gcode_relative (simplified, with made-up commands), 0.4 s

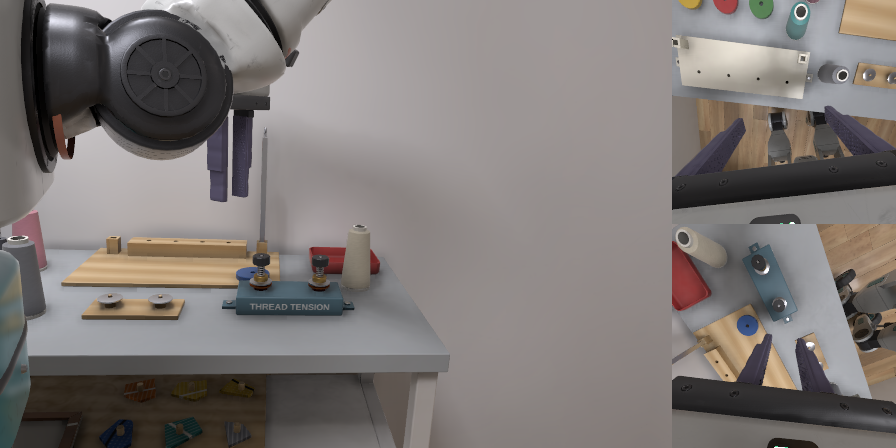R 383 -354 178, 0 0 -100, -66 75 0, 39. L 369 53 208, 0 0 -100, 0 -100 0, 128. Base. Camera -343 -218 316, 89 -38 -24, -38 -92 6

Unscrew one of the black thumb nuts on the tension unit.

T1 G91 G1 X-5.4 Y-12.0 Z-3.0 A0.2 B0.1 C-45.7 S38.6
